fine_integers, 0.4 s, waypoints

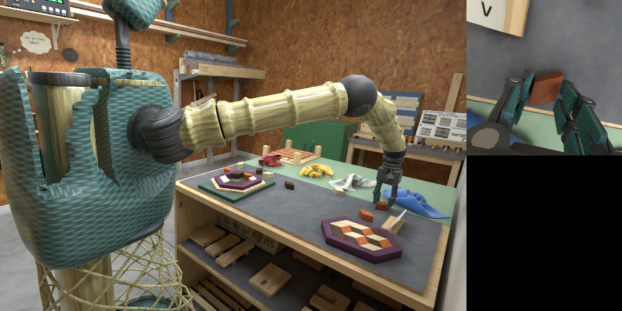R 883 -589 51, -1 0 -100, 2 100 0, 41. Base. Camera -304 -841 508, 69 68 -27, 71 -70 4
88288,-58867,5081,-265,-31334,-72,4110,0,0,0

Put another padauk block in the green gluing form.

88290,-58816,5729,-257,-31342,-31,2774,2,2,1
